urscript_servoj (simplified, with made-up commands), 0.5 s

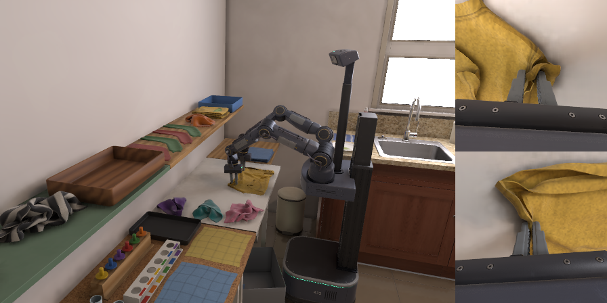R joints 7 68 19 67 -47 57 -59, 598 -142 767, 0 0 -100, -100 -1 0, 4. L joints -8 71 0 60 -22 59 -63, 592 99 767, -9 0 -100, 99 8 -9, 17. Torso joints 506. Base. Camera 70 2009 1670, 27 -90 -33, -96 -29 1
right: servoj([0.1169, 1.1907, 0.3382, 1.1720, -0.8258, 0.9895, -1.0314])
right: rq_move(245)
left: servoj([-0.1335, 1.2443, -0.0039, 1.0468, -0.3856, 1.0255, -1.1072])
left: rq_move(215)
set_torso([0.506])
set_base([0.000, 0.000, 0.0000])

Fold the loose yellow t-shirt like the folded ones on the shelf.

right: servoj([0.1170, 1.1903, 0.3379, 1.1724, -0.8264, 0.9886, -1.0310])
right: rq_move(242)
left: servoj([-0.1427, 1.2630, -0.0254, 1.0109, -0.4199, 0.9258, -1.0913])
left: rq_move(196)
